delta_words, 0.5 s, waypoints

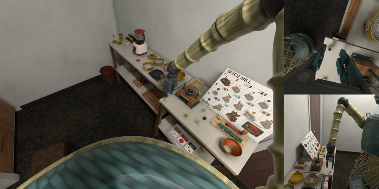R 197 631 549, 0 100 0, 81 0 59, 41. Camera 730, 0 77 64, 100 0 0

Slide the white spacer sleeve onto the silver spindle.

R left 4 down 60 near 5 cw 1
